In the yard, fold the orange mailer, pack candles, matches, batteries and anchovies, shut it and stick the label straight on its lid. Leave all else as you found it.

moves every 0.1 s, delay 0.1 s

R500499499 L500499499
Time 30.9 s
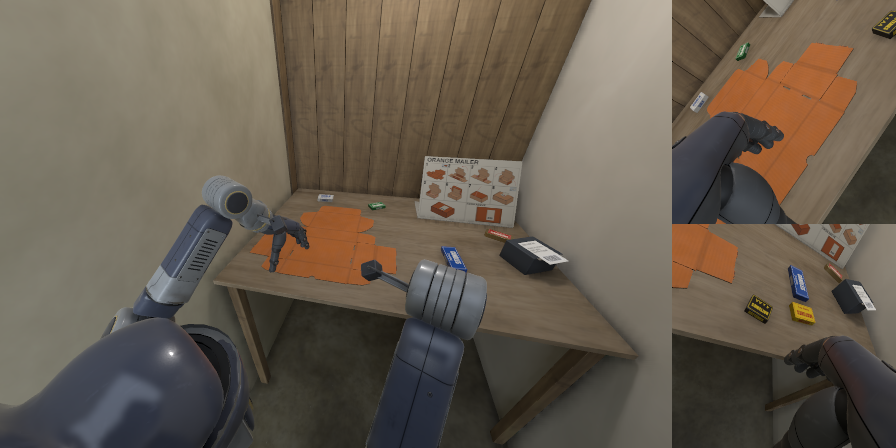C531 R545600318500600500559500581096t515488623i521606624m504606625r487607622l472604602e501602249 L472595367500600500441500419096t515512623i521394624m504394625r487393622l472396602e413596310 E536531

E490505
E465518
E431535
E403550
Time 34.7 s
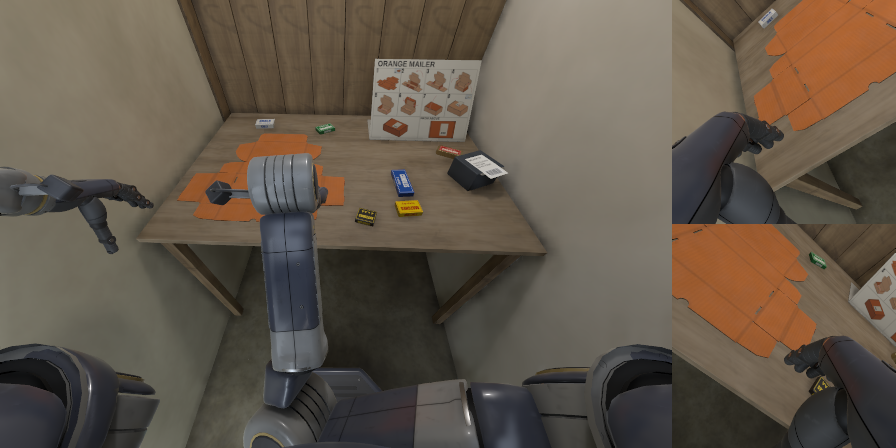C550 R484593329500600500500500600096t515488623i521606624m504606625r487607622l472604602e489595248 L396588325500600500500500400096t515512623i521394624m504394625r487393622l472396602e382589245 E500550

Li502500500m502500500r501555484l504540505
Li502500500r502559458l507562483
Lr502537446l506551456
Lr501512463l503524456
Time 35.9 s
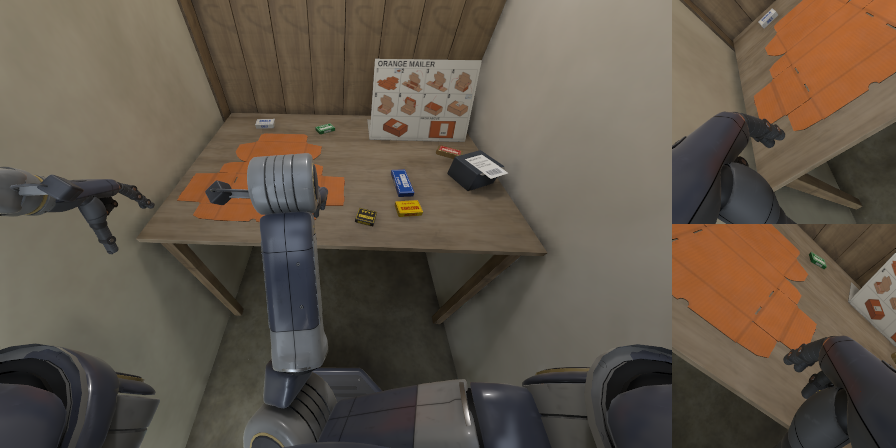C550 R484593329500600500500500600096t515488623i523605624m506606625r489544593l477549598e489595248 L396588325500600500500500400096t515512623i523394624m506394625r490460566l479461560e382589245 E500550

Rr501488463l503476456
Rr501499485l500498474
Rr501500496l500500494
Rl501500498
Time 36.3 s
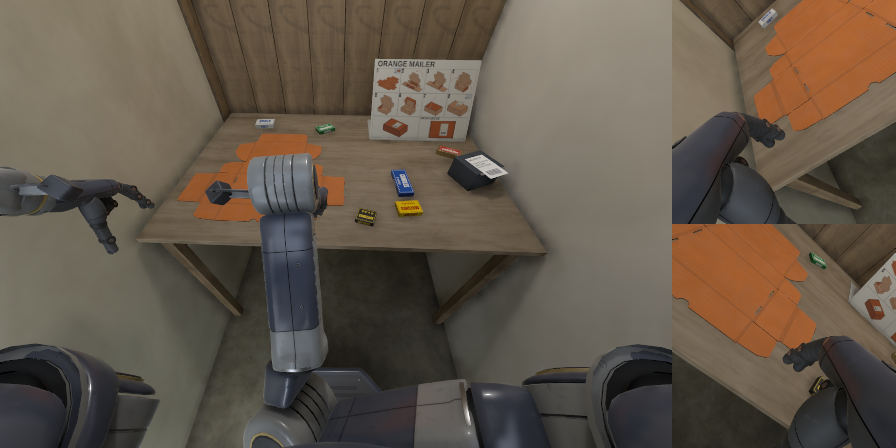C550 R484593329500600500500500600096t515488623i523606624m506606625r490540567l478539562e489595248 L396588325500600500500500400096t515512623i523394624m506394625r490460566l479461560e382589245 E500550

R501498501r500500499l501500498
R502496504502501501500
R503492508504502502500e502502509
R505488513505504503500e503504515
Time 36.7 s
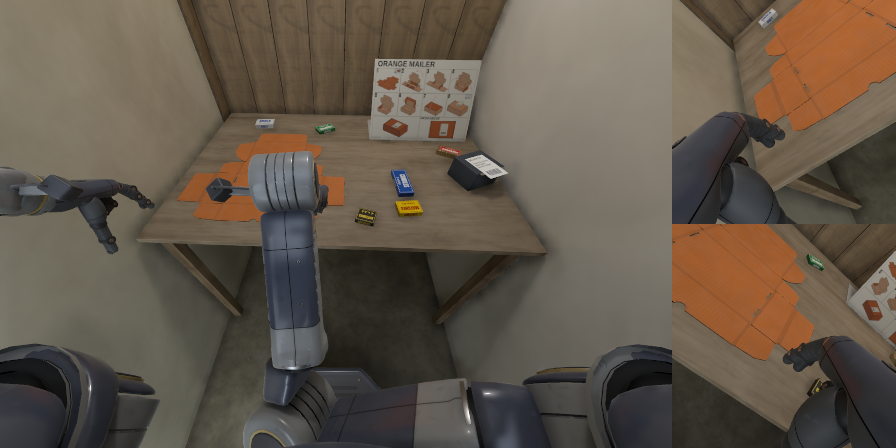C550 R485592331499600503502497600096t515488623i523606624m506606625r490540566l479539560e490595250 L396588325500600500500500400096t515512623i523394624m506394625r490460566l479461560e382589245 E500550

R506485517507505504500e504503519
R507481521508505505500e506503522
R509478524510505505500e508504526
R511475526511506505500e510505529
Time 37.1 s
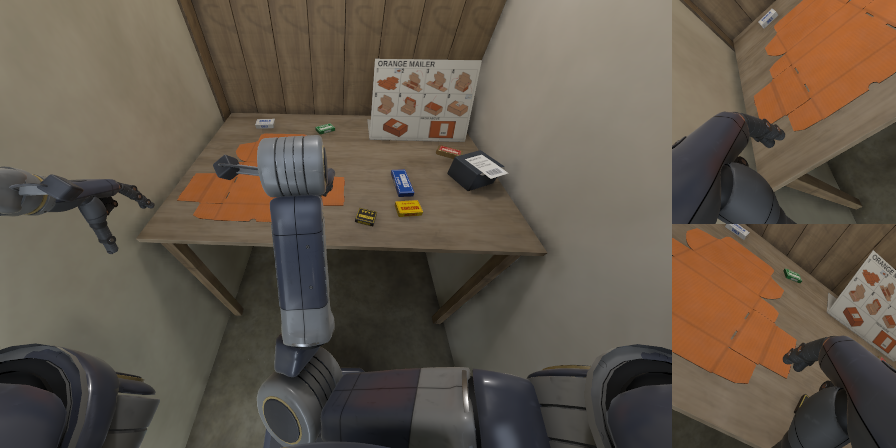C550 R487584341493599515510486599096t515488623i523606624m506606625r490540566l479539560e492597259 L396588325500600500500500400096t515512623i523394624m506394625r490460566l479461560e382590245 E500550

R513474527512507505500e513505531
R514472528513507505500e516505533
R516472529514506505500e520506535
R517473529514506504500e524506536
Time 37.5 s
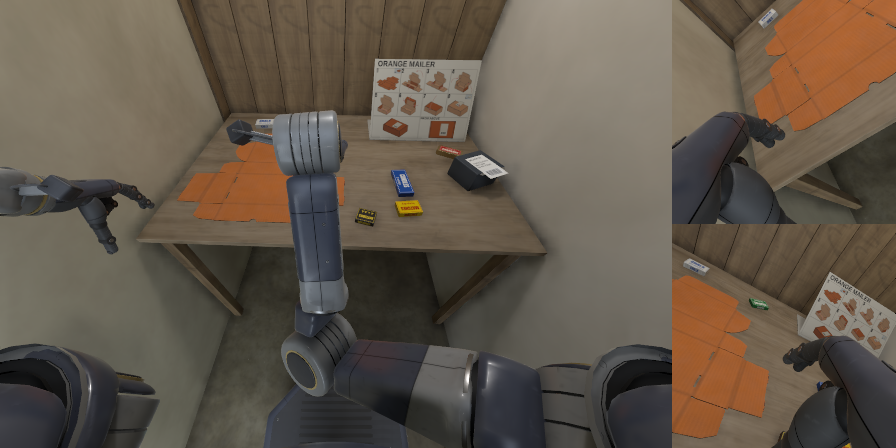C550 R494570356489592536522467592096t515488623i523606624m506606625r490540566l479539560e499599274 L396588325500600500500500400096t515512623i523394624m506394625r490460566l479461560e382589245 E500550

R518475528513506504500e529506536
R518478526513505503500e533506535
R518481525512504503500e536506534
R515485523510503503500e539504532
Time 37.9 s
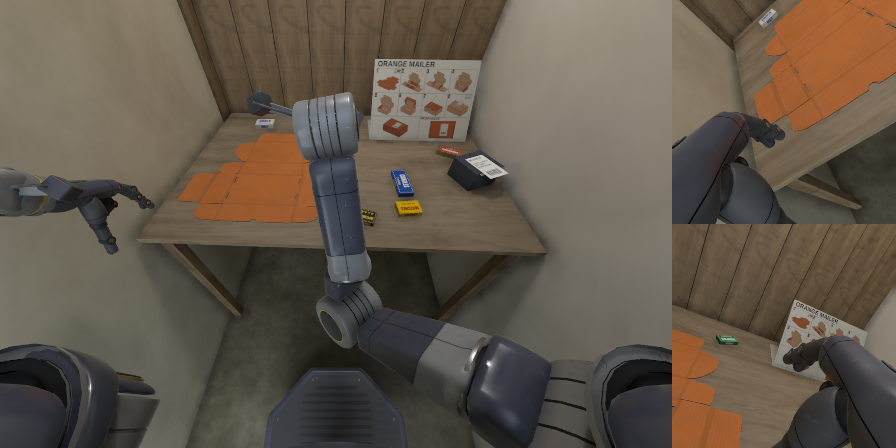C550 R501561369488584553531452582096t515488623i523606624m506606625r490540566l479539560e513601289 L396588325500600500500500400096t515512623i523394624m506394625r490460566l479461560e381589245 E500550

R508488519508500502500e541501530
R498492513505496502500e542497528
R491498507501493502500e541493527
R489506503497492501500e541490524
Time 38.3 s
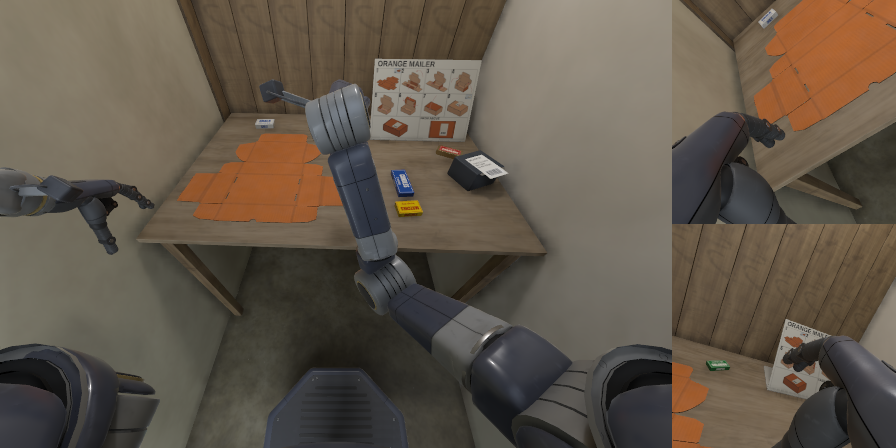C550 R500559374484581557528448581096t515488623i523606624m506606625r490540566l479539560e531600301 L396588325500600500500500400096t515512623i523394624m506394625r490460566l479461560e381590245 E500550

R492514501494492499500e542489521
R498523500491494498500e542488517
R504530500489496497500e542488514
R510536499487498496500e541488510
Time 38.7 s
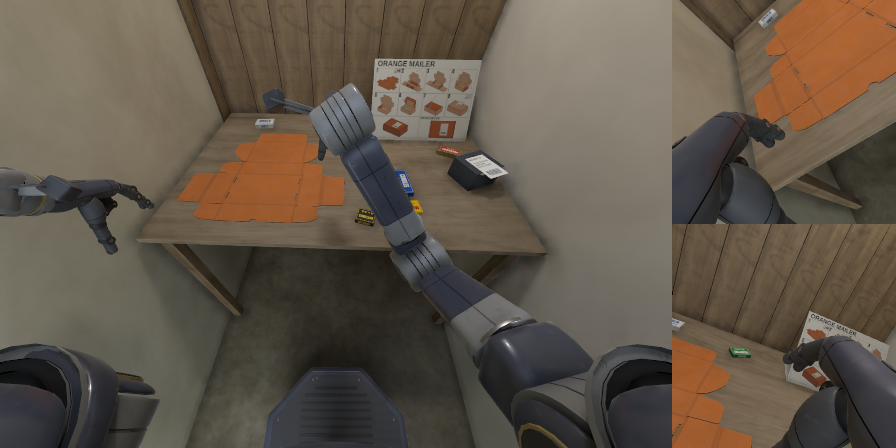C550 R498571375483589543519460590096t515488623i523606624m506606625r490540566l479539560e549595309 L396588325500600500500500400096t515512623i523394624m506394625r490460566l479461560e381589245 E500550

R516539498486500495500e540488507
R521541497486502495500e538488504
R525541496486504495500e535489502
R528540494486505495500e532490500
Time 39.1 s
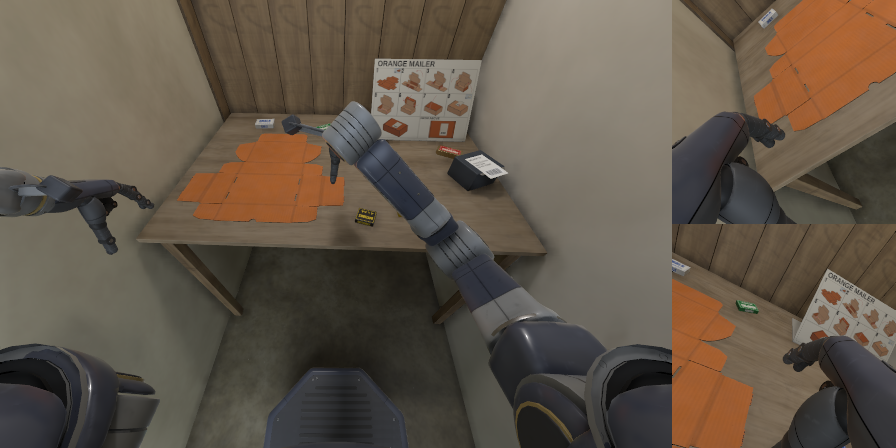C550 R506587373490596526520476595096t515488623i523606624m506606625r490540566l479539560e566591311 L396588325500600500500500400096t515512623i523394624m506394625r490460566l479461560e381590244 E500550

R528536493486505496500e528491498
R527532492487506497500e524492497
R526527492489506497500e521492497
R523523493491505497500e517494497
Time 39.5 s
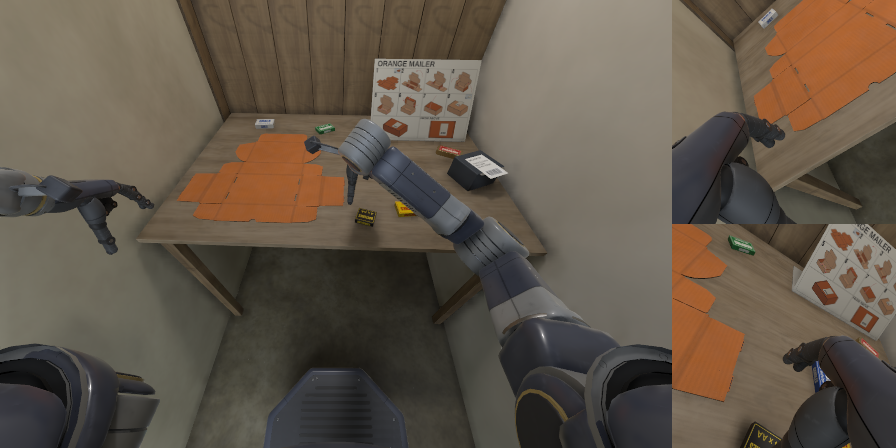C550 R520603369498600506528494596096t515488623i523606624m506606625r490540566l479539560e577587309 L396588325500600500500500400096t515512623i523394624m506394625r490460566l479461560e381590244 E500550

R518517494493504498500e513495498
R513512495495503498500e509497498
R508506496e504498499
R503501498499500500500
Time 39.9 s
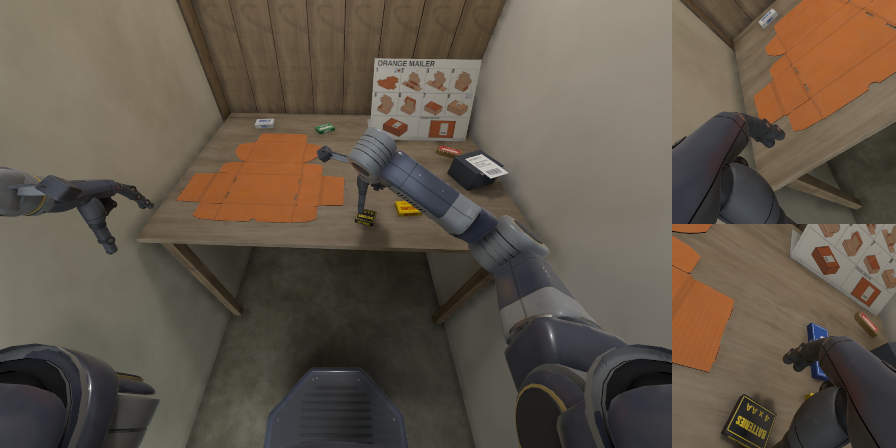C550 R524608367500600500531500595096t515488623i523606624m506606625r490540566l479539560e581586308 L396588325500600500500500400096t515512623i523394624m506394625r490460566l479461560e381590244 E500550

hold
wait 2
R501500499
hold
R502505499t500505501i500492501m500495500
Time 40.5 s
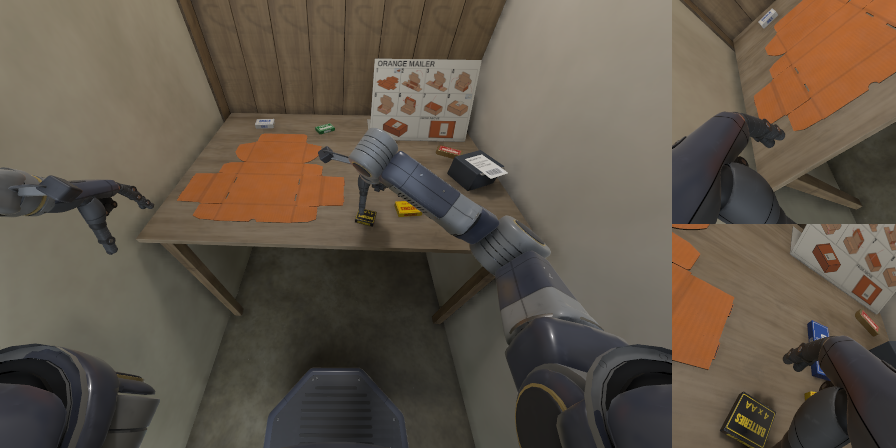C550 R524608367500600500531500595096t515488623i523606624m506606625r490540566l479539560e581586308 L396588325500600500500500400096t515512623i523394624m506394625r490460566l479461560e381590244 E500550

R503513499
R503520498500501500500t500505501i501493501m500495500
R503523499t500507500i501495500m500495500
R503523499i500495500m500495500
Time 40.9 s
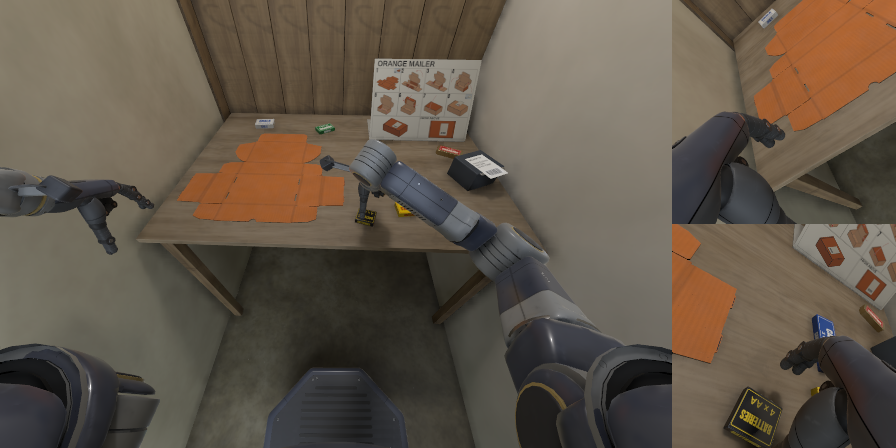C550 R525617367500600500532500595085t515496624i524595626m506599625r490540566l479539560e582590306 L396588325500600500500500400096t515512623i523394624m506394625r490460566l479461560e381590244 E500550

R503522499t500505500i500496500m500495500e504510493
R502521499t500506500i500496500m501495500e503508494
R501518499t500506500i500496500m501495500e502508495
R501513499t500506500i500496500m500495500
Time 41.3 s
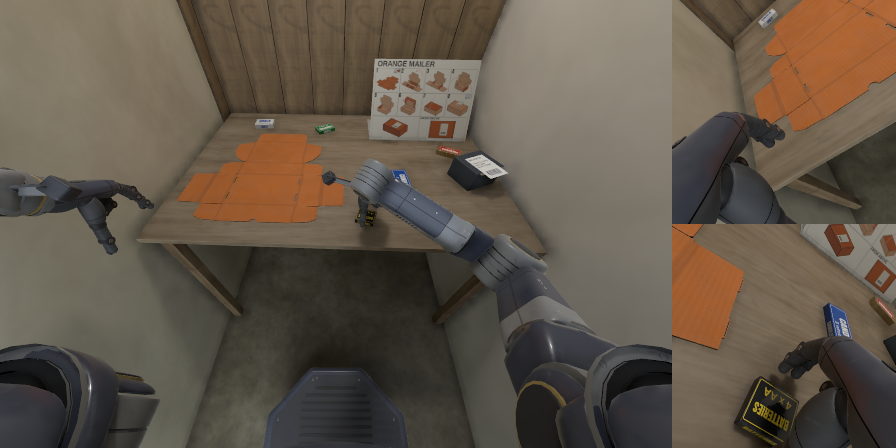C550 R525626367500600500532500595073t515503624i524590626m507593625r490540566l479539560e583594303 L396588325500600500500500400096t515512623i523394624m506394625r490460566l479461560e381590244 E500550

Rt500506500i500496500m500495500
Rt500506500i500495500m500495500
R501499499t500505500i500496500m500495500
Rt500505500i500495500m500495500
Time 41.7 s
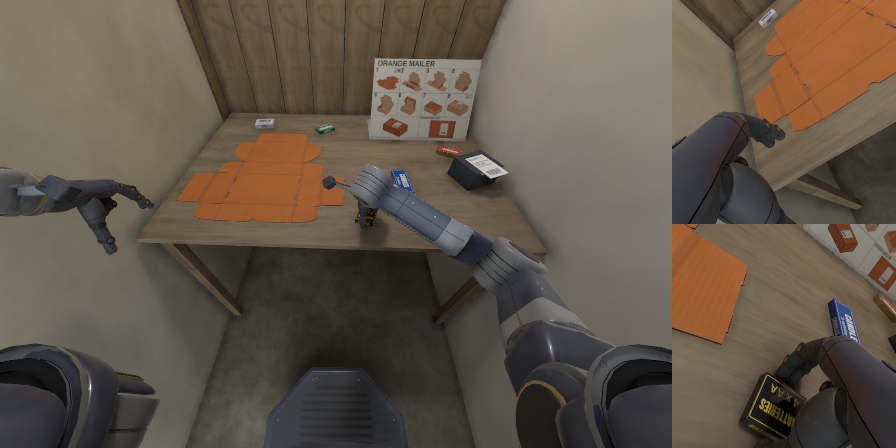C550 R525627367500600500532500595062t515509624i524585626m506587625r490540566l479539560e583595303 L396588325500600500500500400096t515512623i523394624m506394625r490460566l479461560e381590245 E500550

Rt500505500i500495500m500495500
Ri500495500m500495500
Rt500504500i500495500m500495500
Rt500504500i500495500m500495500
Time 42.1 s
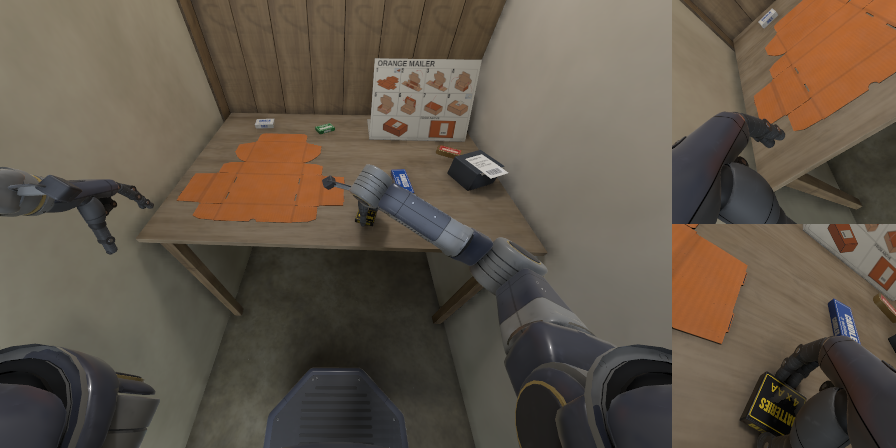C550 R525627367500600500532500595051t515514624i524579626m506581625r490540566l479539560e583595303 L396588325500600500500500400096t515512623i523394624m506394625r490460566l479461560e381590245 E500550

Rt500499500i500499500m500495500
Rm500495500
Rt500503500i500498500m500499500
Rt500510499i500496499m500499499r500500498l500501498
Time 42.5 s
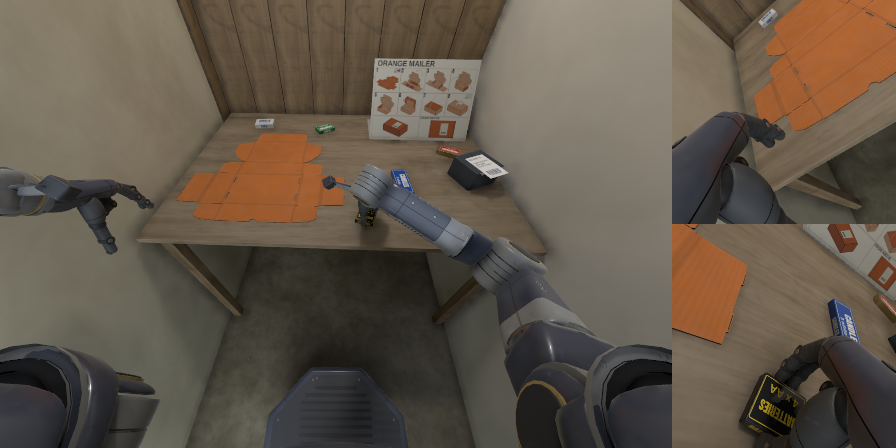C550 R525627367500600500532500595050t515513624i524578626m506578626r490540566l479539560e583595303 L396588325500600500500500400096t515512623i523394624m506394625r490460566l479461560e381590245 E500550

Rt501514499i499494499m500497499r500500497l500500497
Rm500496499r500500497l501500497
R502499498t501512499i499493500m500494499r500500497l501500497
Rr500500497
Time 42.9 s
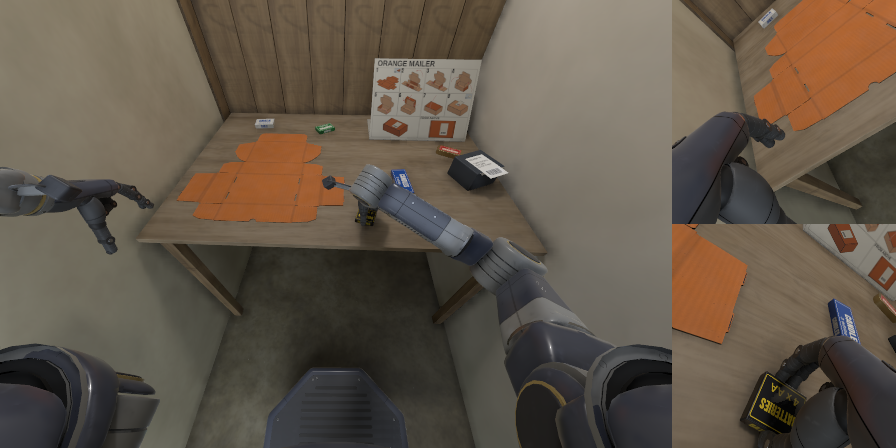C550 R526627367500600500532500595048t515515624i524578625m506578625r490540562l479539556e583595303 L396588325500600500500500400096t515512623i523394624m506394625r490460566l479461560e381590244 E500550

Ri500492499r500500497l500500498
Rr500500497l500500498
hold
R500496499i499494499r500501497l500501498
R501482499
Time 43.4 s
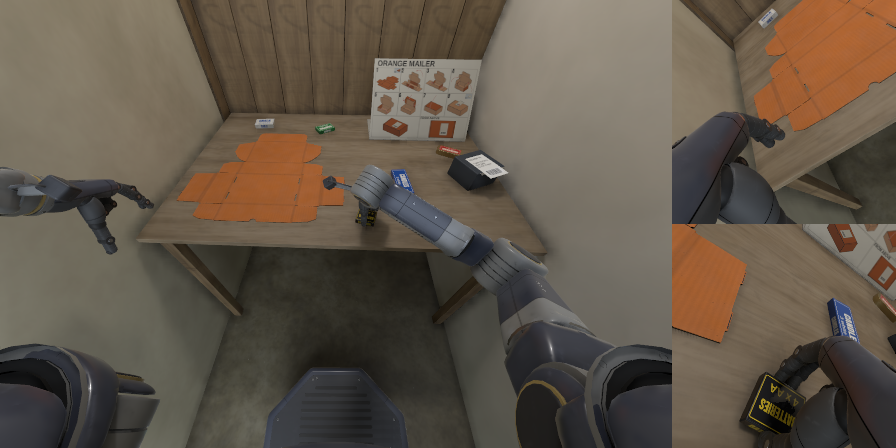C550 R526627367500600500532500595048t515515625i524577625m507578625r491540559l479539554e583595303 L396588325500600500500500400096t515512623i523394624m506394625r490460566l479461560e381590245 E500550

R504466499
R516459500r499501499l500501499e508481506 L501499499
R532463501e520483498
R546477501e529492488
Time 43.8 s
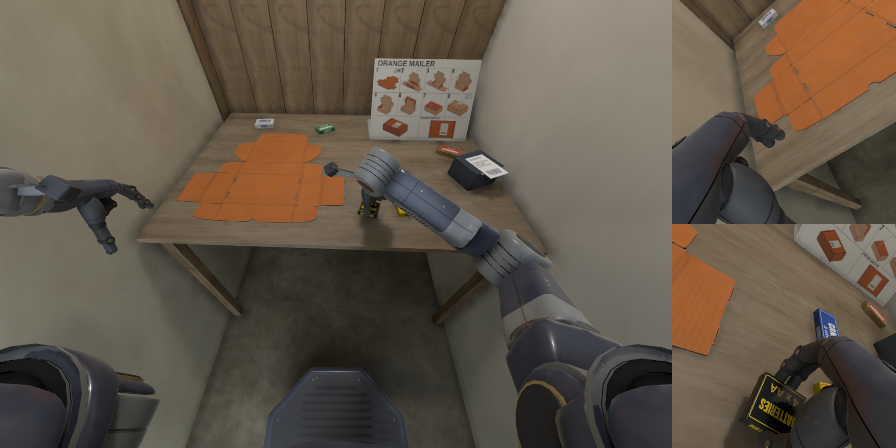C550 R533611367500600500532500595048t515515625i524577625m507578625r490541557l478541552e588589304 L396588325500600500500500400096t515512623i523394624m506394625r490460566l479461560e382590244 E500550

R554491501r500502499l500501499e533501479
R557498501e532505475
R556499501e530505473
R556499501e526505473
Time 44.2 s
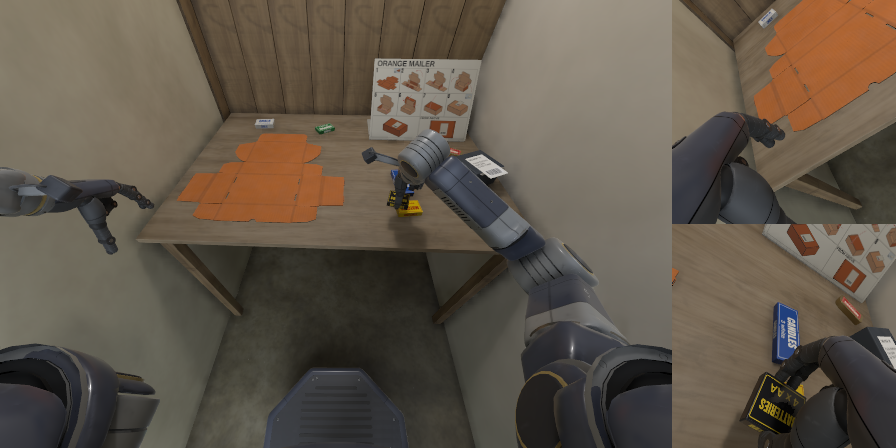C550 R553609368500600500532500595048t515515625i524577625m507578625r490543556l478542551e601590294 L396588325500600500500500400096t515512623i523394624m506394625r490460566l479461560e381590245 E500550

R556500501e523503474
R556503501e520504474
R553509501e516506475
R540523500e509513477
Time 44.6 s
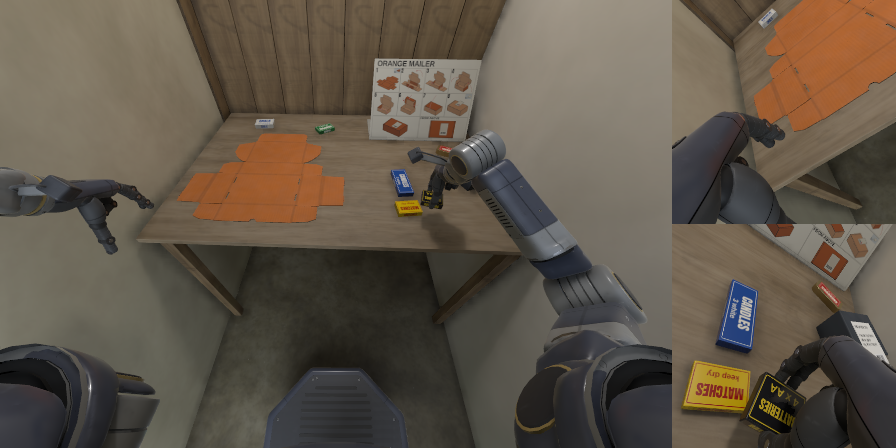C550 R580611369500600500532500595048t515515625i524577625m507578625r490543556l478542551e610592283 L396588325500600500500500400096t515512623i523394624m506394625r490460566l479461560e381590245 E500550

R525536500e502518480
R511536500e497518486
R503527499e496513491
R499514499
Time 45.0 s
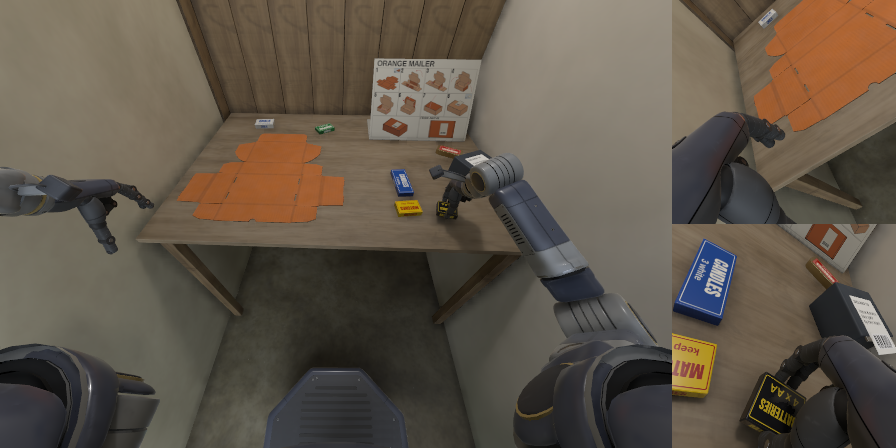C550 R586624369500600500532500595048t515515625i524577625m507578625r490543556l478542551e610599276 L396588325500600500500500400096t515512623i523394624m506394625r490460566l479461560e381590245 E500550

hold
R500499499
hold
Rt501509499i500495499m500496499 Lt500496501i501507501m500504500
Rt500503500i500498500m500499500 Lt500488501i501515501m500512500
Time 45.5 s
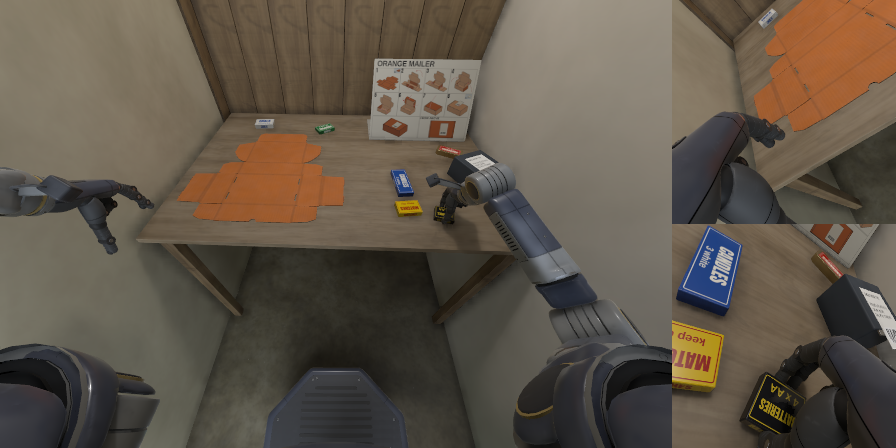C550 R586626369500600500532500595048t515515625i524577625m507578625r490543556l478542551e610599275 L396588325500600500500500400096t515510624i524399625m506396625r490460566l479461560e381590245 E500550

R500497499t500499500i500501500m500501500 Li500514501m500512500
R500496499t500498500i500502500m500502500 Lt500487500i500511500m500512500
R500493499t500497500i500503500m500503500 Lt500488500i500504500m500512500
R500481499t500496500i500504500m500504500 Lt500494500i500504500m500510500
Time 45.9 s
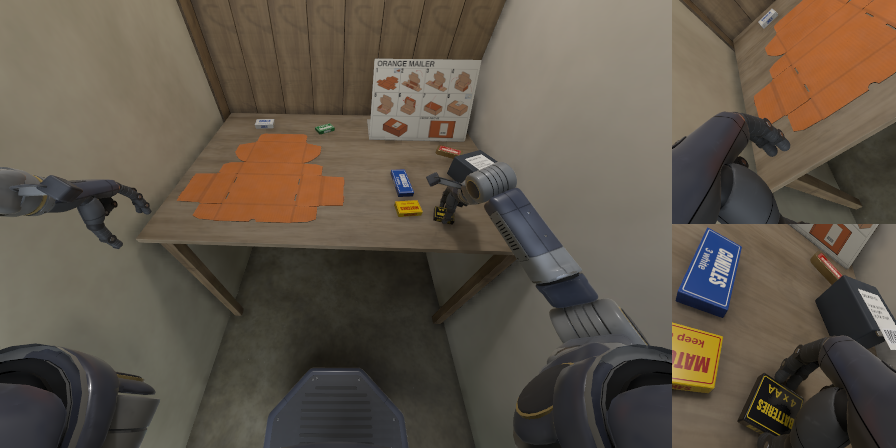C550 R586625369500600500532500595052t515512625i524579625m507580625r490543556l478542551e610599276 L396588325500600500500500400068t515495624i524412626m506411625r490460566l479461560e381590245 E500550

R499467500t500493500i500508500m500508500r500498504l501498502 L500500502t500494500i500504500m500505500
R491458505t500495500r500499503l501497503 L498500520504498501500i500504500m500502500
R481457512r500498507l500499504e497471529 L496501539507496501500t500493500i500502500m500503500r500500499
R469469521r500500504l500499503e489473535 L496503548508495501500t500499500i500501500m500501500r499500500
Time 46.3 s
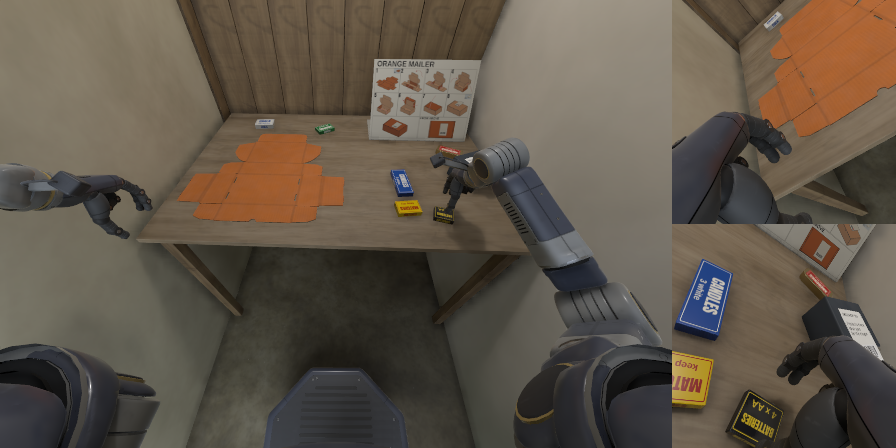C550 R581607373500600500532500595066t515506625i524587625m507588625r490541561l478540555e610590284 L395589337499600506504506400056t515488624i524416626m506417625r490460566l479461560e381590250 E500550

R460483527501500500500r500500504e479480537 L495503549508495502500t500494500i500503500m500503500r500500499l500499499
R456491528504499499500r500500502l500500502e475487533 L495502548509495502500t500502500i500501500m501499500r500500501
R455492528507498498500r500500502l500500502 L495501547509496502500r500500501
R455493528509497498500r500500502 L496501547509496502500m500499500l500500501
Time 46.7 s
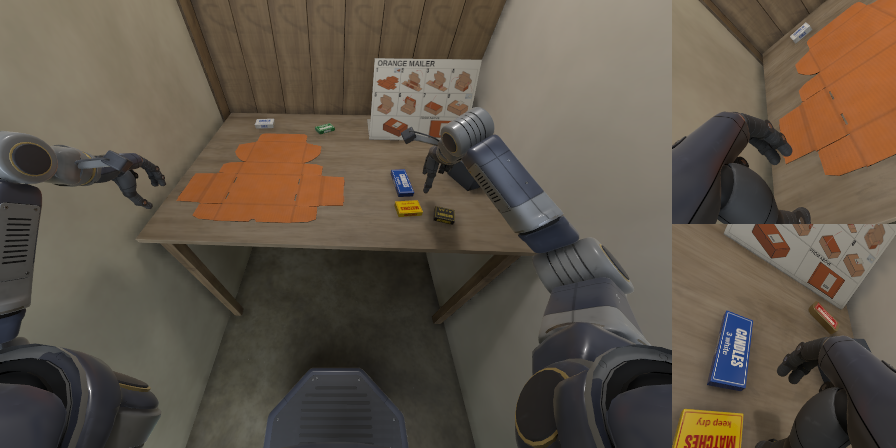C550 R564603384502600505530495595067t515506625i524587625m507588625r490541564l478539557e600583298 L393590356497599516509516402055t515488624i524418626m507417625r490460566l479461559e383590260 E500550

R455493528510497498500l501500502 L496501548509495502500e507498525
R456494527511497498500r500499501 L496502549510495502500r500500499e508498525
R456494527512496498500r500499501l501500502 L496502548510495502500r500500499e510499526
R455493527513495498500l500500501 L496502548509495502500e511497528
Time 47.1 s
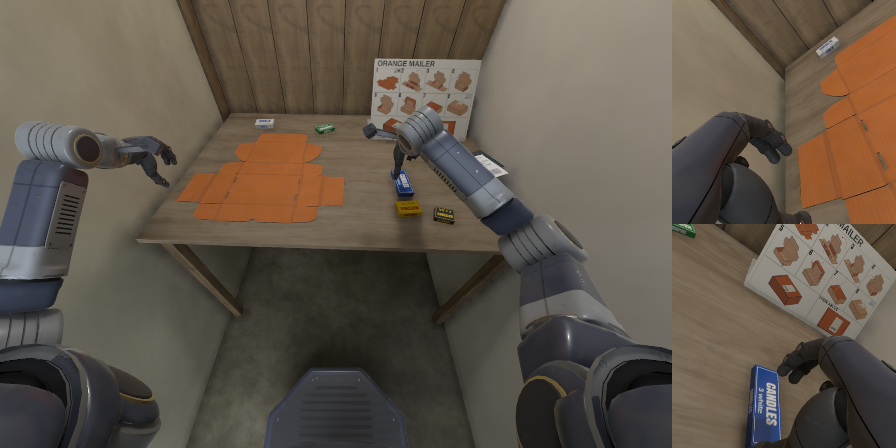C550 R542600399504597523524477594067t515506625i524587625m507588625r490540566l479539559e588581307 L391591380492595529516530406057t515489624i524417626m506417625r490460566l479461560e387589271 E500550

R455493528513495498500 L496501548509495502500
R456494527513496497500 L496501548509495502500
R456494527513496497500e466492513 L496501549510495502500
R456493527513496498500 L496501549510495502500
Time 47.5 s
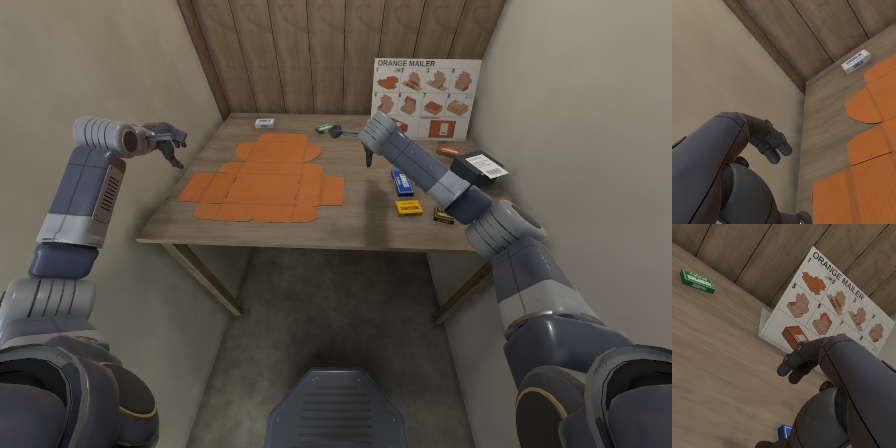C550 R522597412506591541517459590067t515506625i524587625m507588625r490540566l479539559e574578313 L388592402488591540522542412057t515489624i524417626m506417625r490460566l479461560e393586284 E500550

R457493528513496498500 L496501548509495502500
R456494528511496498500 L496501548509495502500e524485533
R458494527510497498500 L496501547509495502500e527481534
R466494522508498498500 L496500540508495502500
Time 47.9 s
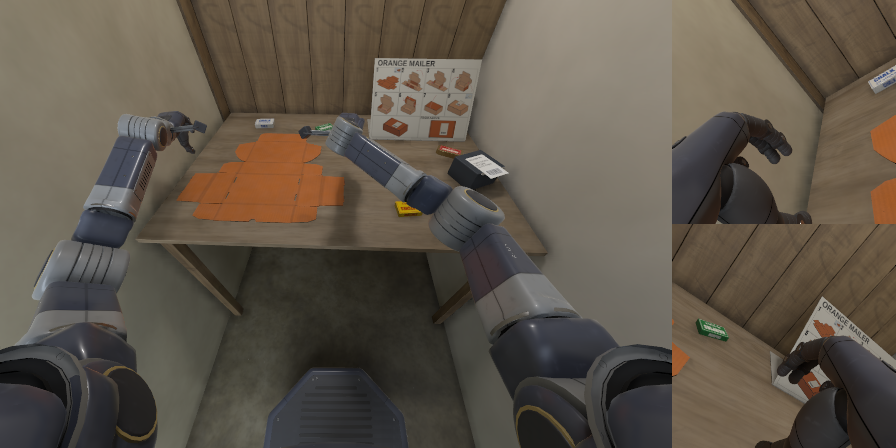C550 R503595425507584554510445583067t515506625i524587625m507588625r490540566l479539559e554574317 L386593423483585550527552419057t515489624i524417626m506417625r490460566l479461560e403581298 E500550

R475496516505498499500 L498500532507496502500
R480496513504499500500 L499499528506497502500
R487497509503500500500 L499498519505498501500
R495498503502500500500 L500498507
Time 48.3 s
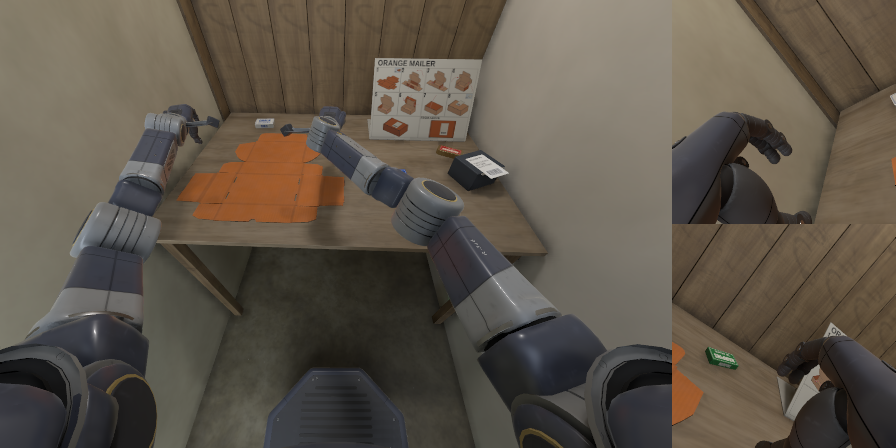C550 R495594430507581558509442581067t515506625i524587625m507588625r490540566l479539559e537569315 L385594434480581555529558424057t515489624i524417626m506417625r490460566l479461560e415573308 E500550

L500499499501499501500
hold
hold
hold
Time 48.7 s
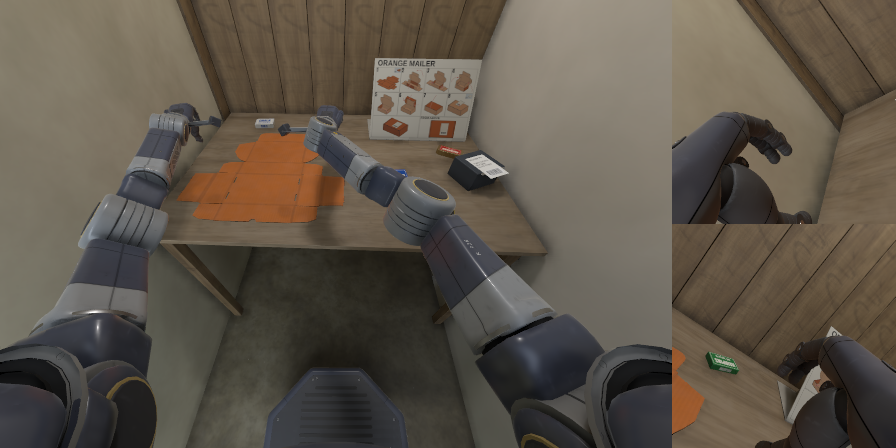C550 R495593431507581559509441580067t515506625i524587625m507588625r490540566l479539559e537569315 L385594434479581555528559424057t515489624i524417626m506417625r490460566l479461560e416572309 E500550

hold
hold
R502499496
hold
hold
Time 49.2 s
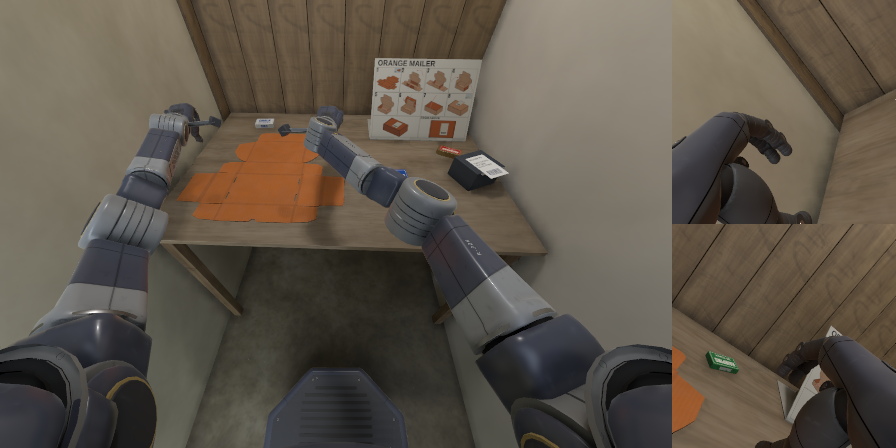C550 R495594430507581559509441580067t515506625i524587625m507588625r490540566l479539559e538569315 L385594434479581555529559424057t515489624i524417626m506417625r490460566l479461560e416572309 E500550

hold
R502501498 L501500498
R502507498e498507500 L501506498e503506502
R502515498e498515500 L502514497e502516502
R501522498e497521499 L502523497e503521501
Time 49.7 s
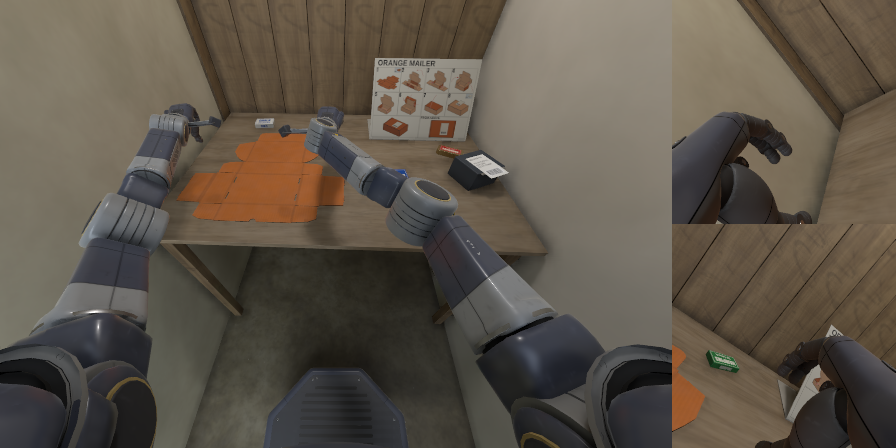C550 R495594430507581559509441580067t515506625i524587625m507588625r490540566l479539559e538570316 L385594435479581555528559424057t515489624i524417626m506417625r490460566l479461560e416573309 E500550

R501523498e496521499 L502523498e504519502
R501522498e496520499 L502521498e503519502
R502520498e497520499 L502519497e502520502
R501518498e497520499 L502518497e502519501
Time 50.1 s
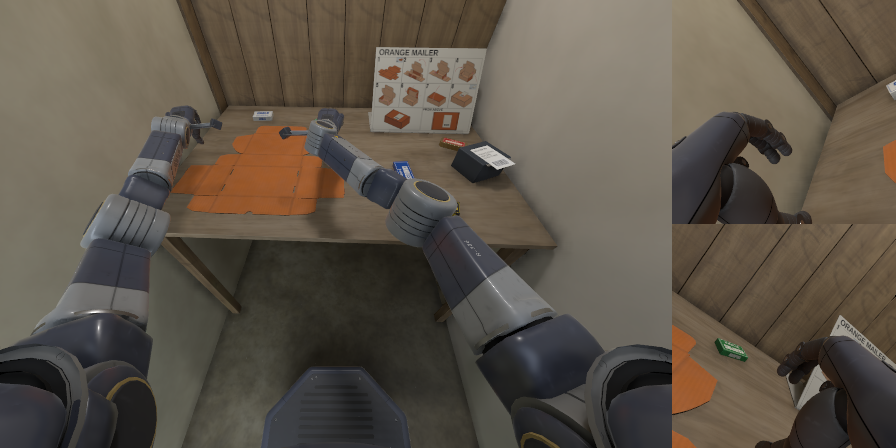C550 R495595430507581559509441580067t515506625i524587625m507588625r490540566l479539559e538570315 L385595435479581555528559424057t515489624i524417626m506417625r490460566l479461560e416572309 E500550

R501518498e497520499 L501518497e502519502
R501515498e498519500 L501514497e502518502
R502508498e498512500 L502507497e502512502
R502500498 Le501503503
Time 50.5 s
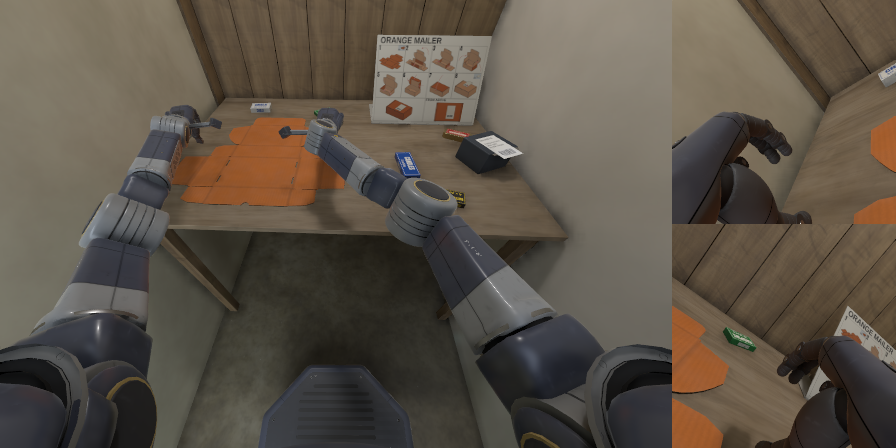C550 R495594430507581559509441580067t515506625i524587625m507588625r490540566l479539559e538569315 L385594434479581555529559424057t515489624i524417626m506417625r490460566l479461560e416572309 E500550

hold
hold
hold
R500509498i500498500m500498500 L502509497
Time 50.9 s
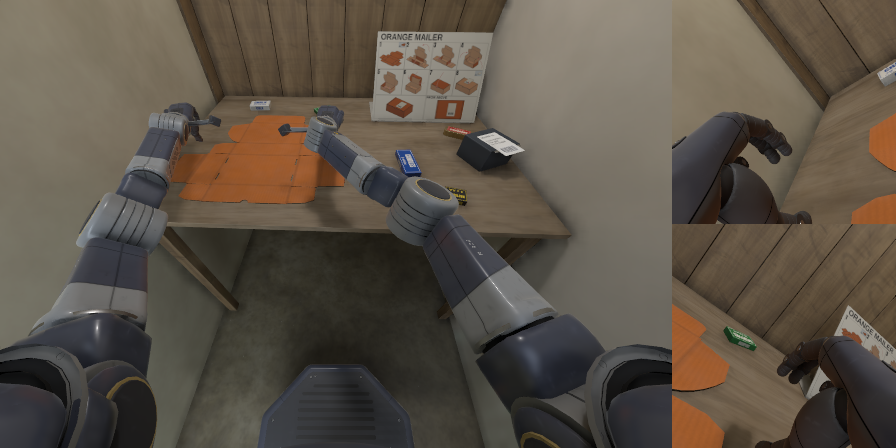C550 R495593430507581559509441580067t515506625i524587625m507588625r490540566l479539559e538569316 L385593434479581555529559424057t515489624i524417626m506417625r490460566l479461560e416572309 E500550

R499518496t500504500i500496500m500495500 L503517495
R498519495 L503517494500500499500
R497514494t500504500 L504513493
R496509493t500505500i499497500m500497500r500500499 L506509492
